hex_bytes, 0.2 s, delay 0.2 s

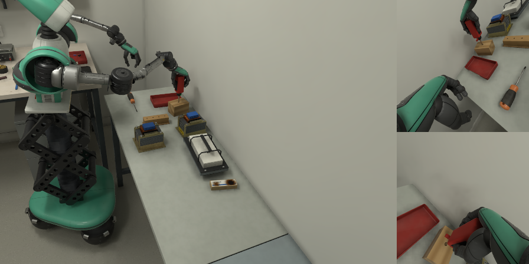R -44 822 1563, 0 100 0, 81 0 59, 36, tips 16 21 124, 20 72 125, 3 71 125, -13 71 122, -27 68 109. L -347 812 1761, 0 100 0, -100 0 3, 30, tips 15 -24 124, 24 -69 125, 6 -69 125, -10 -41 66, -21 -39 60. Base. Camera 1005, 5 59 80, 100 -8 0

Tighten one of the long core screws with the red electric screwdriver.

80A7FB6FF800800800C76800800800800800800800800800800800800800800800800800800800800800B0F800800800800800800800800800800800800800800800800800800
